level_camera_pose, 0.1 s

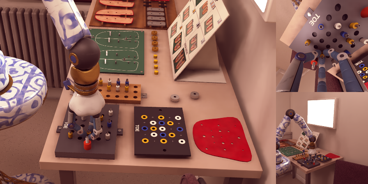R -107 660 720, 0 100 0, 98 0 21, 7, tips 0 -11 146, 11 5 146, -10 6 146. Base. Camera 702, 3 58 81, 100 -4 0
R473665430500600500598500521007t500500500i500500500m500500500 B500500500

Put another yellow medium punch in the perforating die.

R473666430500600500598500521000t500507497i492495495m510495495
